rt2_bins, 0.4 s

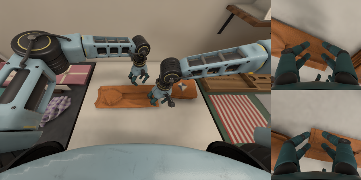R 342 -120 69, -1 -1 -100, -30 95 0, 29, tips 18 -22 131, 19 23 131, -19 23 131, -19 -23 131. L 470 -20 77, -1 0 -100, 43 -90 0, 30, tips 19 23 131, 19 -23 131, -19 -23 131, -19 23 131. Base. Head 0 57. Camera 124 -1 513, 54 0 -84, 0 -100 0

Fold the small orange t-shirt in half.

0 129 128 125 128 127 106 189 128 128 128 128 128 128 128 128 128 128 128 128 132 97 124 129 128 91 187 128 128 128 128 128 128 128 128 128 128 128 128 128 128 128 128 128
